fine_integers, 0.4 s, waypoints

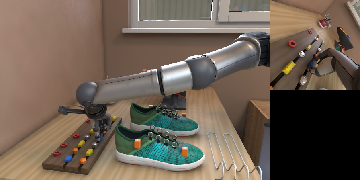R 477 -464 33, 0 0 -100, -82 -57 0, 6, tips 13 26 104, 13 53 105, 5 36 62, -8 34 56. Base. Camera 855 112 382, -66 -70 -27, -73 68 0
47711,-46389,3264,-27855,14527,70,641,1289,2557,10435,1312,5267,10517,537,3649,6230,-834,3355,5575,0,0,0

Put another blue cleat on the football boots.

47726,-46418,3402,-27858,14520,65,0,1334,3415,10157,1393,4417,10239,537,3649,5981,-834,3355,5375,-13,-5,-1
